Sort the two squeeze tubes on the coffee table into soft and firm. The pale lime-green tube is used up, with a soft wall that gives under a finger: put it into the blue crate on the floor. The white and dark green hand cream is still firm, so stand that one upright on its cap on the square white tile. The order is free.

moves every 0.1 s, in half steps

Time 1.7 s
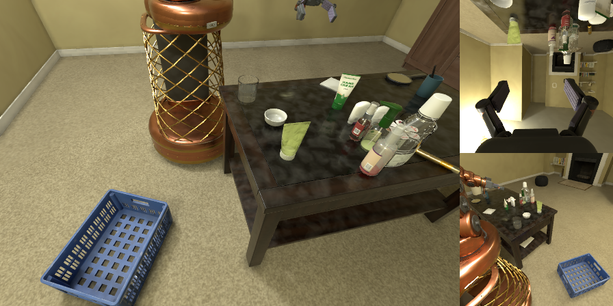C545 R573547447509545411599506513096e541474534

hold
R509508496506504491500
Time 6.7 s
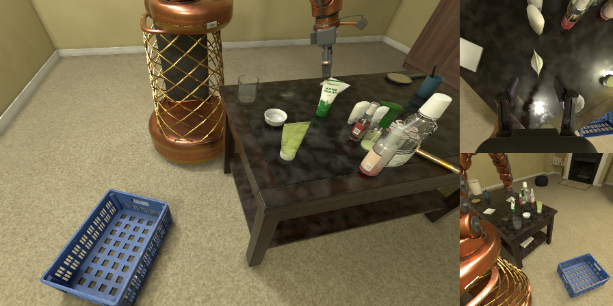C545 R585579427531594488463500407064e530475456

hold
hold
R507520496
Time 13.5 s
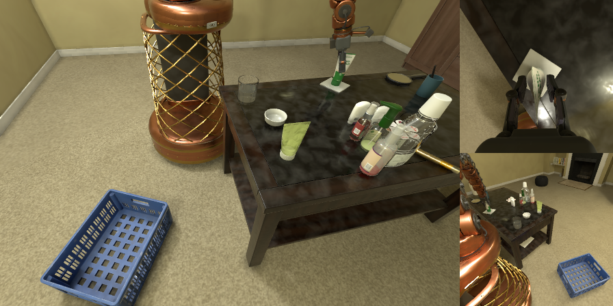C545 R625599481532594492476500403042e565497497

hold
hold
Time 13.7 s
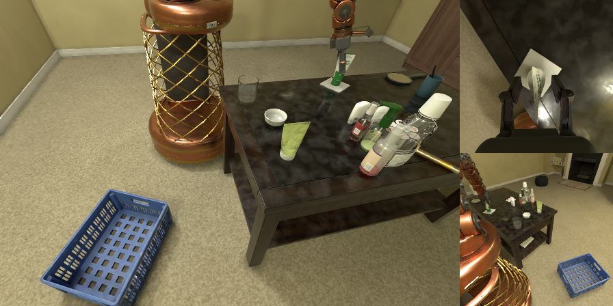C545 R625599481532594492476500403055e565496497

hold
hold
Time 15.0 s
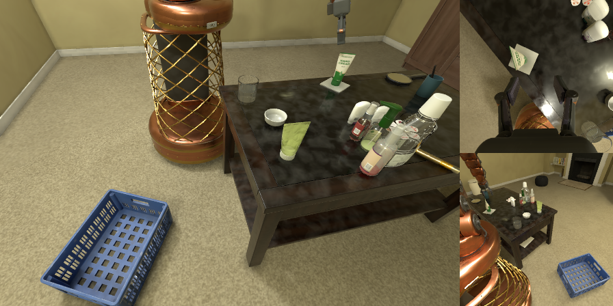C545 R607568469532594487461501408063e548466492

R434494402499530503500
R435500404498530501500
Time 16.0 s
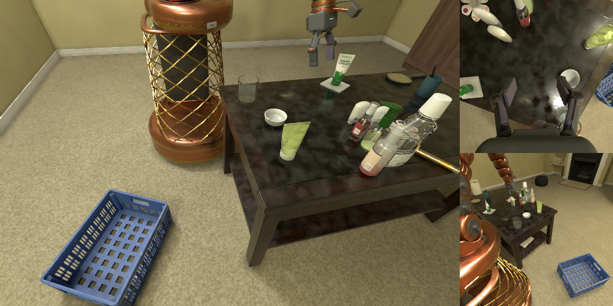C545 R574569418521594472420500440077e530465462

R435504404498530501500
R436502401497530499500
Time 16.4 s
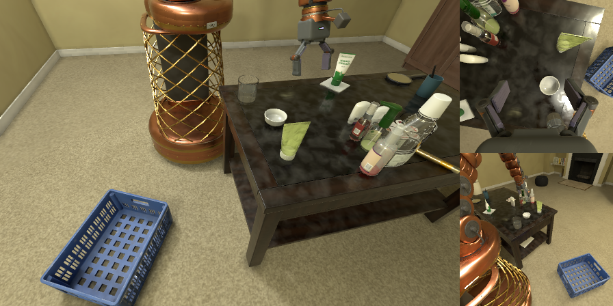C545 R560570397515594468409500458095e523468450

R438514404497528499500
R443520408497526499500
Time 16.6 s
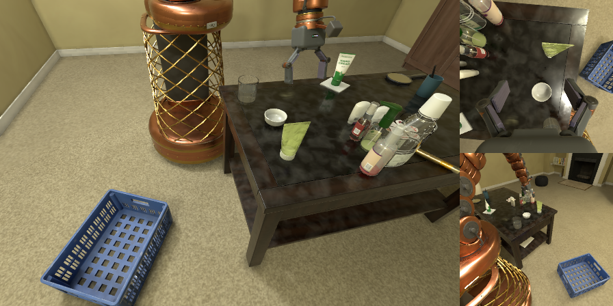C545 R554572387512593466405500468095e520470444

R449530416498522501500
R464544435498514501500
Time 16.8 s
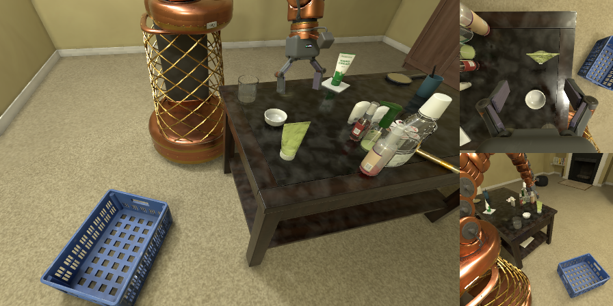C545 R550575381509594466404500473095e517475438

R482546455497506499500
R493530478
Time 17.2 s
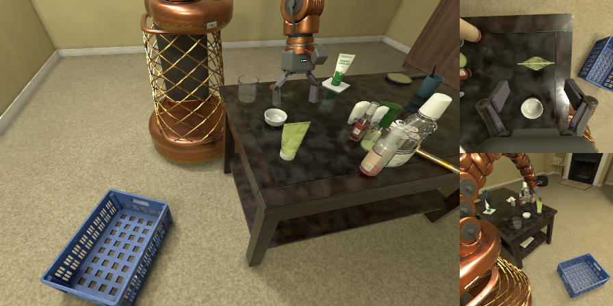C545 R547581375509593465403500476095e517481433

hold
hold
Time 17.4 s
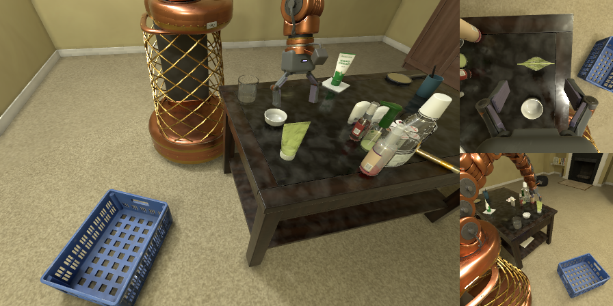C545 R547581375509593465403500476095e517481433

R502520492
R503542483
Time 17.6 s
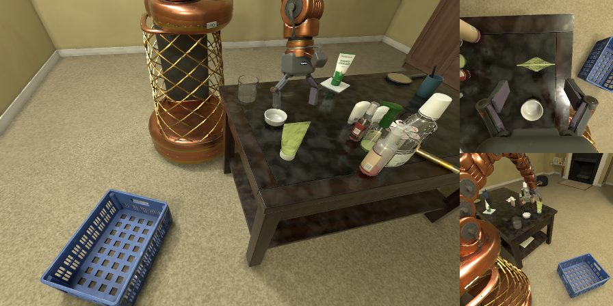C545 R547584374508593465403500476095e517483432

R506562477
R508566473
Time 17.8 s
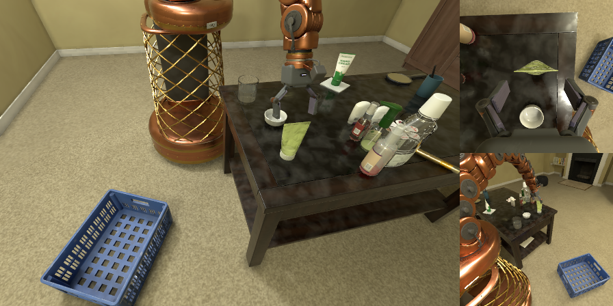C545 R548590371508593465403500476095e518488430

R506568477
R505556479
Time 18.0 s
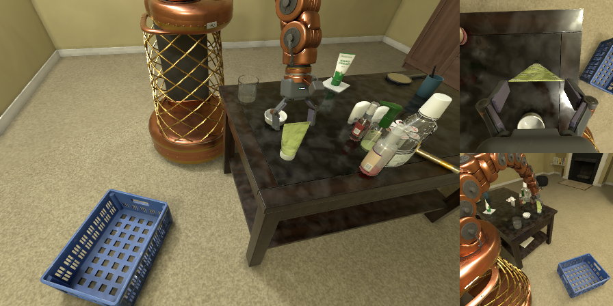C545 R549597368508594466403500476095e519496428

R503544483
R504532488499500498460
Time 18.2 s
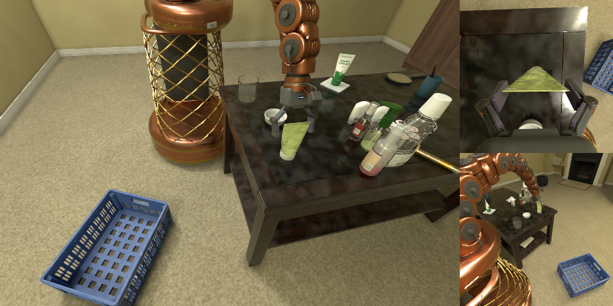C545 R549601367508594466403500476095e519501426

R503516493499500498460
R501508497499500498460
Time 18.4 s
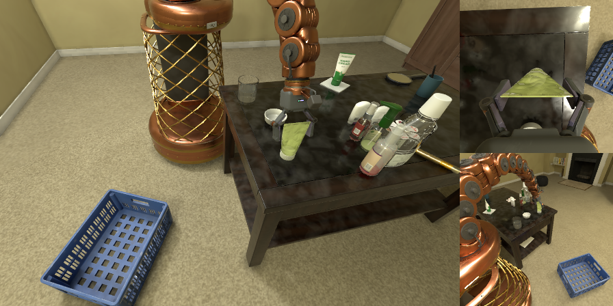C545 R550603366509593465403500476087e520503426

R499504498497500499460
R502502499498500501460
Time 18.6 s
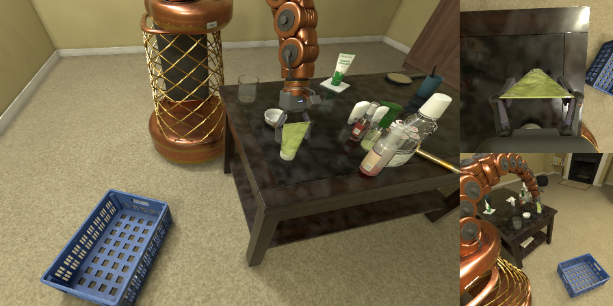C545 R549603366509593465403500476073e519504426

R503500501500500500460
R500500500502500499490
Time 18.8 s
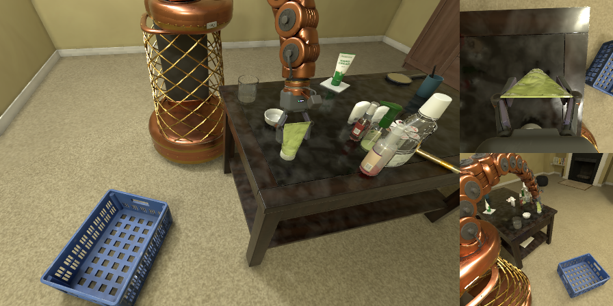C545 R550603366508593465403500476071e520504426

R500500500500500500490
R500502500500500500490
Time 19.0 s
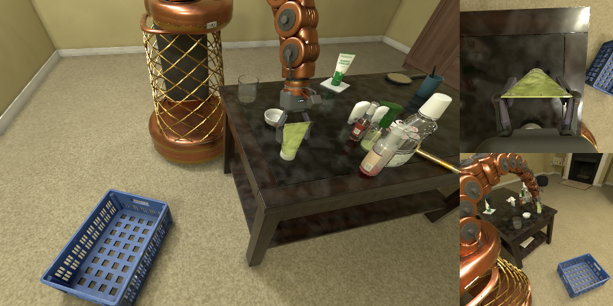C545 R550603366508593465403500476070e520504426

R500502500500500500490
hold
hold
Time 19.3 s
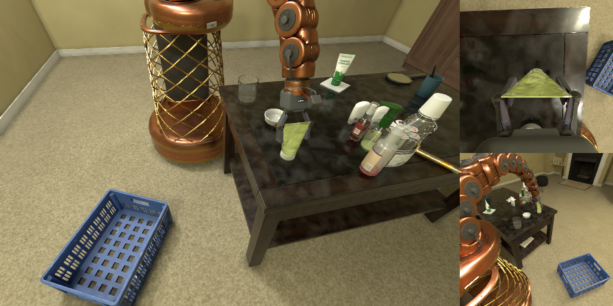C545 R550603366509593465403500476069e520504426

R494472499
R484442498
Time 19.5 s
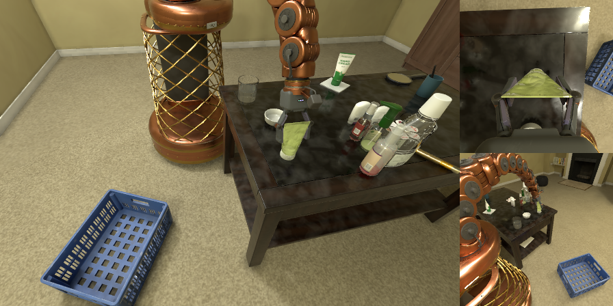C545 R549601366509593465403500476069e519502426

R455426494500504500500
R426432490503508501500
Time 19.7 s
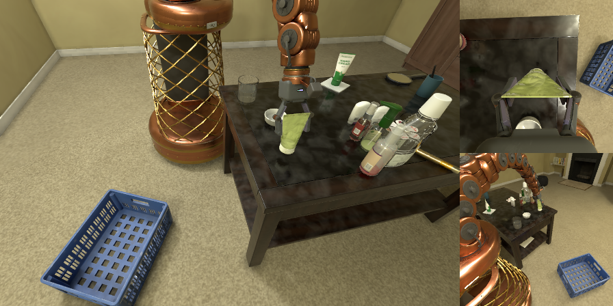C545 R546594366509593464403500477069e516495426

R401450489503514501500
R390466487501518502500
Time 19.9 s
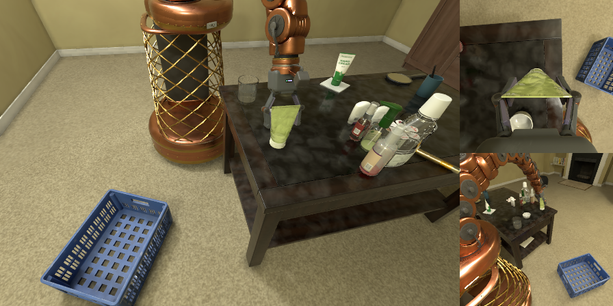C545 R539589365508593464402501480069e509488425

R383486487501522502500
R382492485501524502500
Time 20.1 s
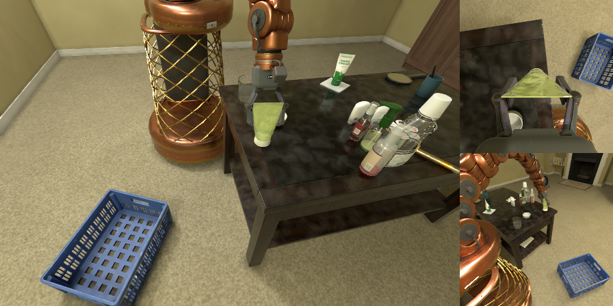C545 R524586363504593463401500489069e502484424

R383496487501524502500
R385498486501524502500
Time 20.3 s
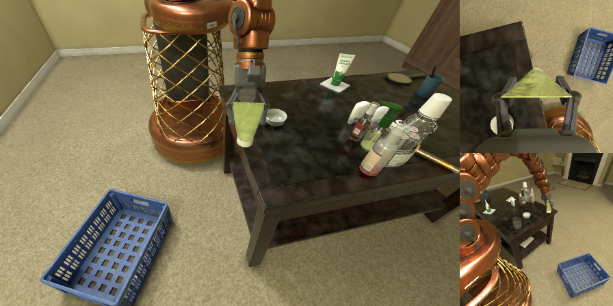C545 R515586362502593463400500495069e495482422

R382500485503524501500
R381502488500524500500
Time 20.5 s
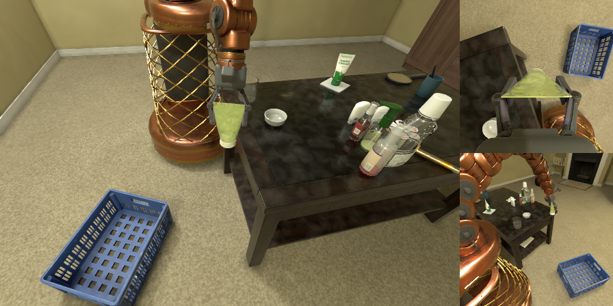C545 R499586360498593464400500506069e488481420

R383500487500522500500
R386498488501522502500
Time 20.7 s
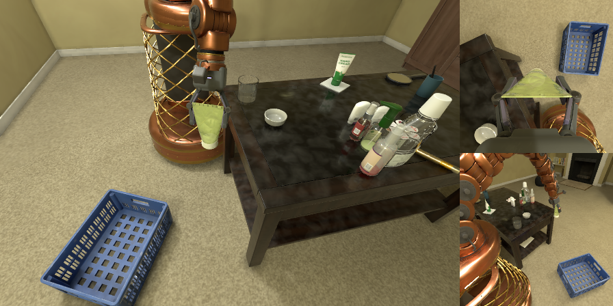C545 R487586359495593464401501514069e480481418

R385498486501524502500
R385498486498524501500
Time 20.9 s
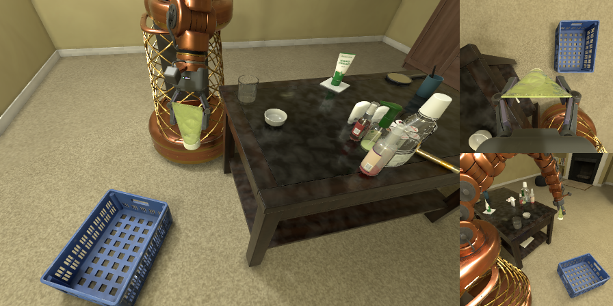C545 R475586357492593465403500523069e472480417

R385498486498522501500
R386498488500522500500
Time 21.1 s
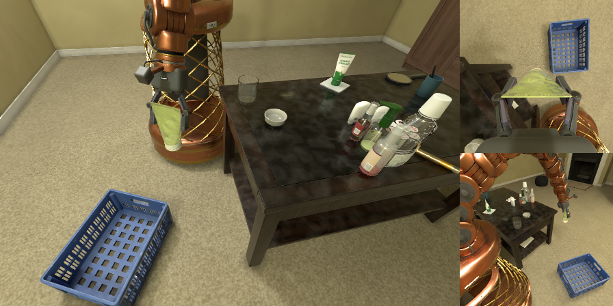C545 R463586356489593465405501530069e464480415

R386500488501524502500
R386502488501524502500
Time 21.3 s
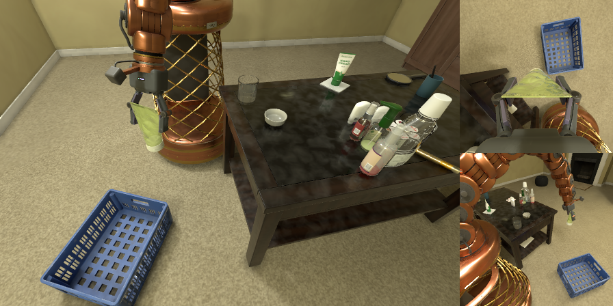C545 R450586355487593467408500538069e456481414

R387510487498524501500
R389522485498522501500
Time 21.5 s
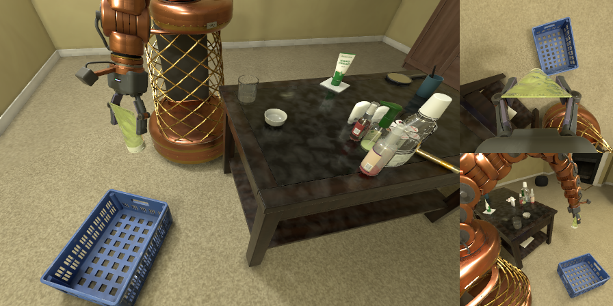C545 R438586353484593468411501546069e449482413

R393538488499522503500
R398550489499522503500
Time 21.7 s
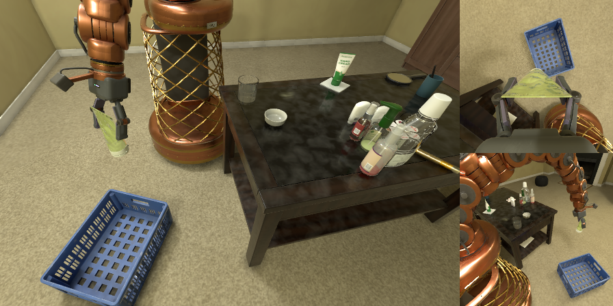C545 R427590352481594470415500553069e442486411

R406562489498524501500e454570485
R415576492498524501500e465584487
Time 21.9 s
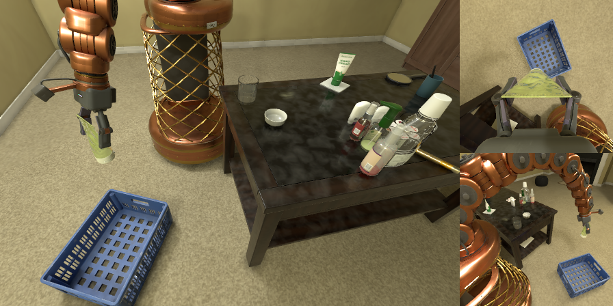C545 R419594351480594471419500558069e436493409

R425590493498524504500
R433598494498522504500
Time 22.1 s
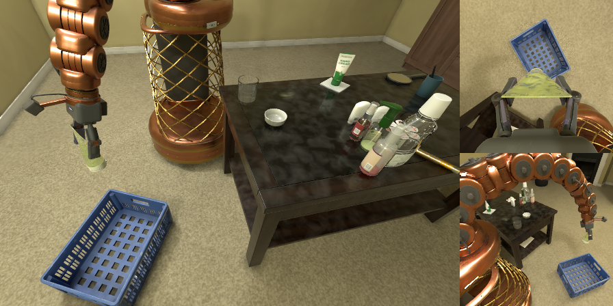C545 R410603350478594474424500565069e433503407

R447600492498522504500
R455606497497520502500
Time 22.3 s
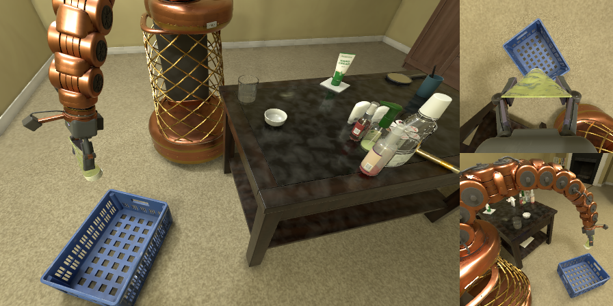C545 R402616349474594476432500573069e432514405

R463606496497516502500
R469602497497514502500
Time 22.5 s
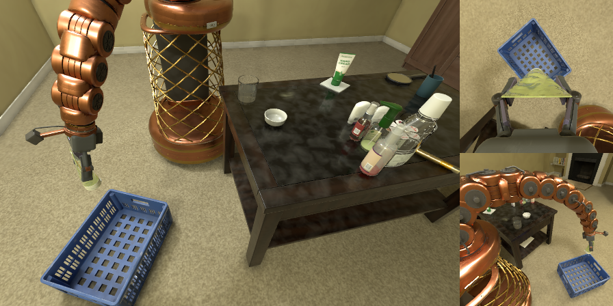C545 R398627349473594478436500577069e431526404

R477592498
R484576498498502501500
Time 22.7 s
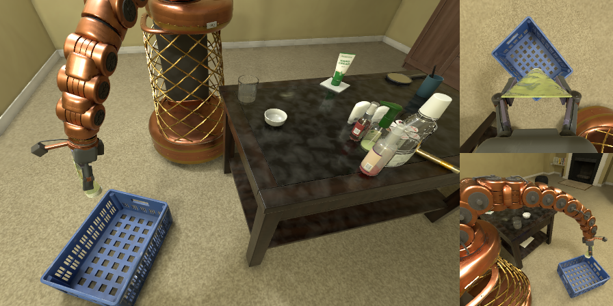C545 R395636349471594479440499580069e430538404

R494544499497500499500
R500516500
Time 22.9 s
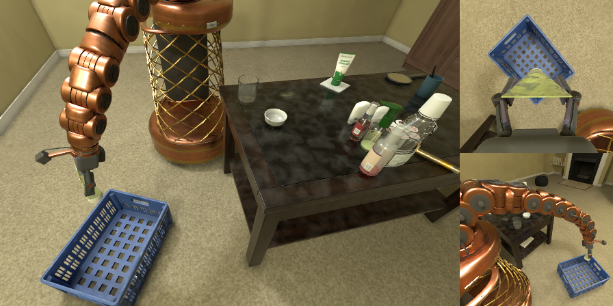C545 R394642348471593479440500580069e429544404

hold
hold
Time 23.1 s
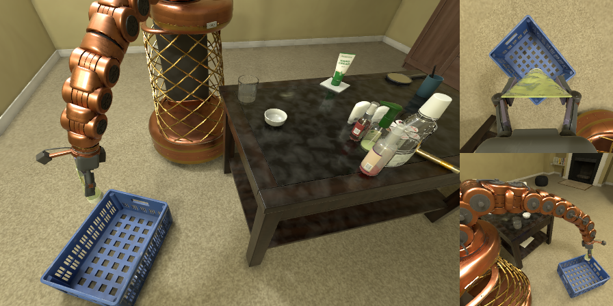C545 R394642348471593478440500580069e429544404

hold
R500502500
R500506500
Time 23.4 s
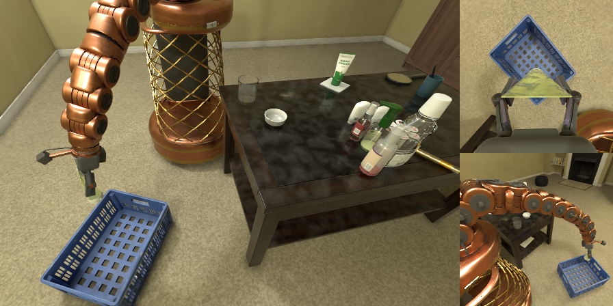C545 R394642348471593478440500580069e429544404

R500514500e500512500
R500522500e497518499
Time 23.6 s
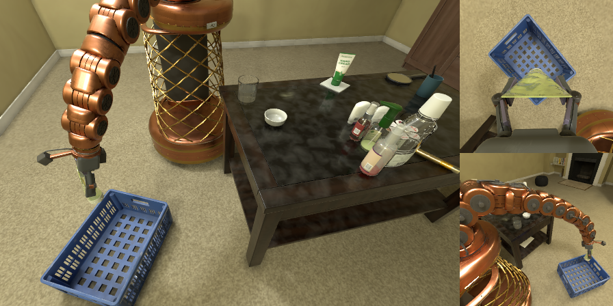C545 R394644348472593478440500580069e429545404

R500526500e500526500
R500530500e502532499
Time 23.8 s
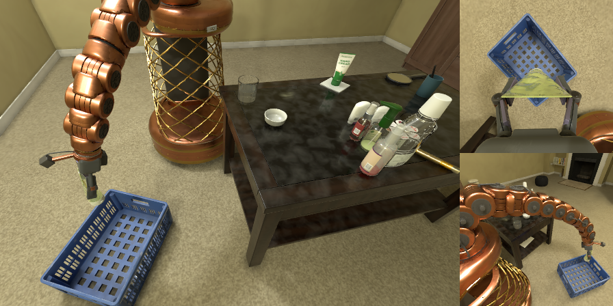C545 R394646348472593478440500580069e429548404

R503540501e502540499
R500546500e500546500
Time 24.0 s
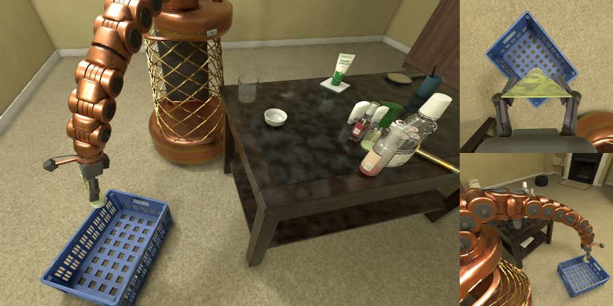C545 R394651348472593478440500580069e429552404

R500552500e500552500
R500558500e501558502
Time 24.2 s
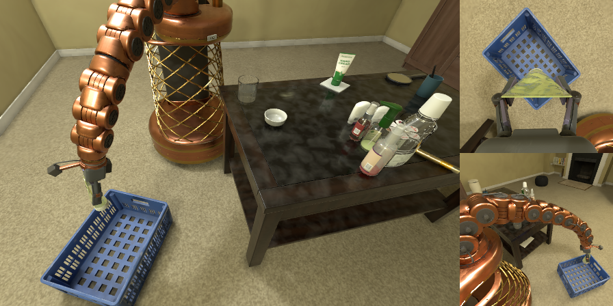C545 R394655348472593478440500580069e429558404

R500556500e501556502
R500550500e500550500
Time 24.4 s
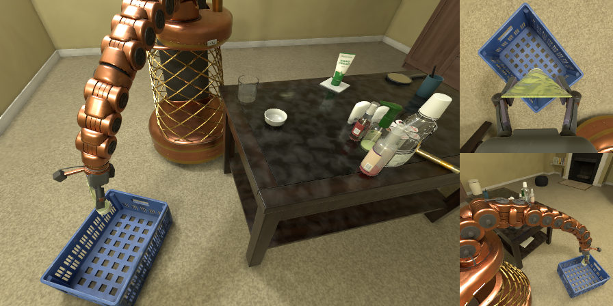C545 R394662348471593478440500580069e429564405

R502542499e502544499
R502542499e502542499
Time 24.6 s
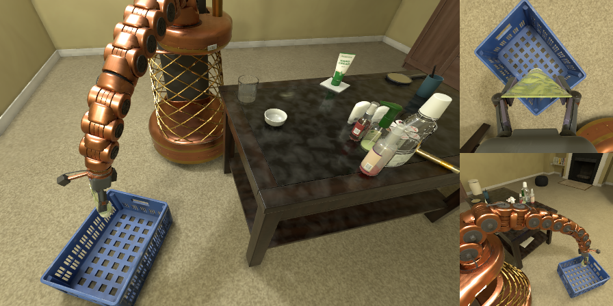C545 R394666348471593478440500580069e429569405

R500546500e500546500
R498548501e498548501
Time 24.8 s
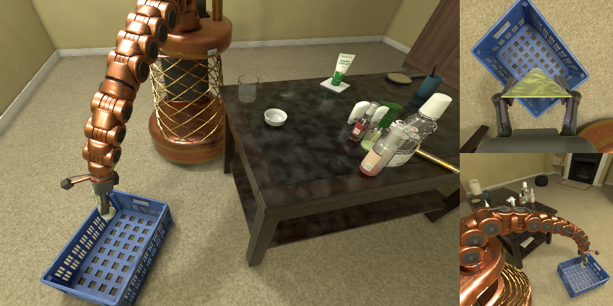C545 R394672348471593478440500580069e429574405

R500540500e500540500
R501538497e500540500
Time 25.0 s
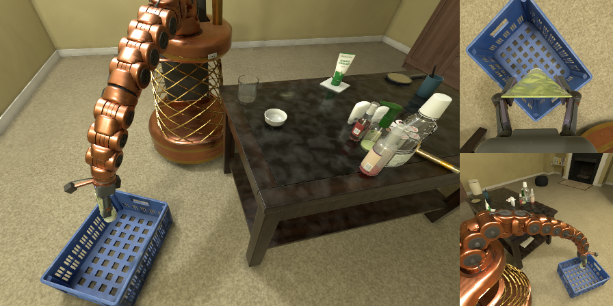C545 R394677348471593478440500580069e429578405

R501536497e500536500
R500538500e500538500
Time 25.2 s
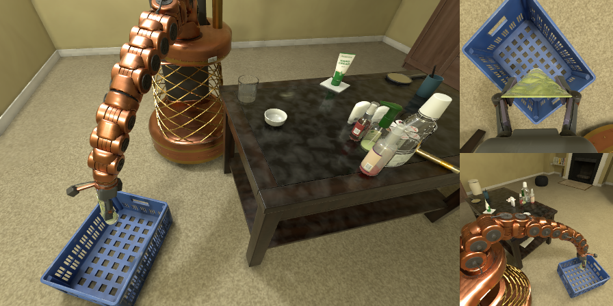C545 R394681348471593478440500580069e429583405

R500538500e500536500
R500544500e500544500
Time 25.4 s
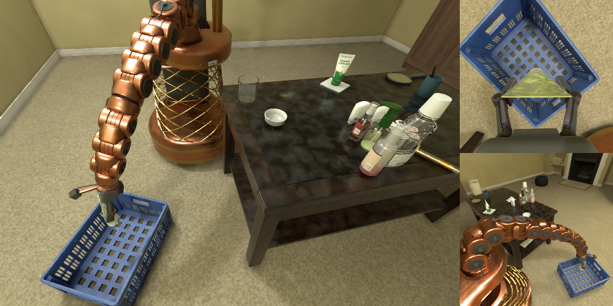C545 R394685348471593478440500580069e429587405

R500544500e500544500
R500542500e502540499
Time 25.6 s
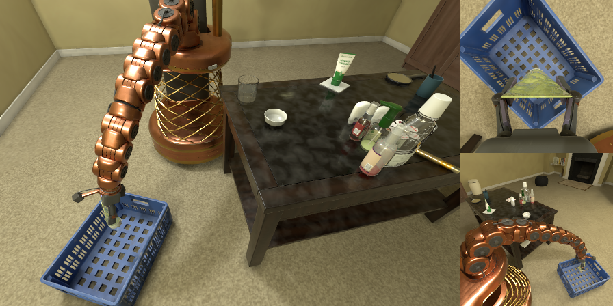C545 R394688348472593478440500580069e429591404

R500542500e502542499
R500546500e500546500
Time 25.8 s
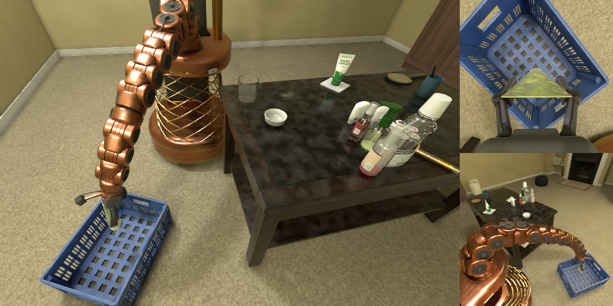C545 R394693348471593478440500580069e429596404

R500548500e500548500
R500548500e500548500
